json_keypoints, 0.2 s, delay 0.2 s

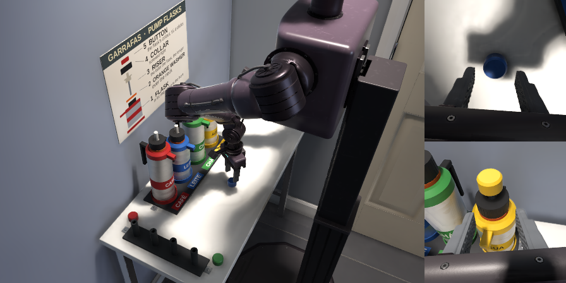R 423 -232 224, 84 24 -49, 28 -96 0, 50. L 283 -40 59, 0 0 -100, 83 -56 0, 50. Base. Camera -117 863 1111, 35 -65 -67, -88 -47 0
{"right": {"points": [322.8, -261.2, 282.2, 413.6, -198.4, 223.7, 433.1, -265.4, 223.7]}, "left": {"points": [283.4, -40.2, 178.8, 312.1, -59.4, 58.6, 254.4, -20.0, 58.9]}, "base": [0.0, 0.0, 0.000]}

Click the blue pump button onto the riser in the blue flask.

{"right": {"points": [322.7, -261.3, 282.2, 413.6, -198.6, 223.7, 433.0, -265.6, 223.6]}, "left": {"points": [282.5, -42.8, 150.7, 311.1, -62.0, 30.5, 253.4, -22.5, 30.8]}, "base": [-0.1, 0.1, 0.000]}
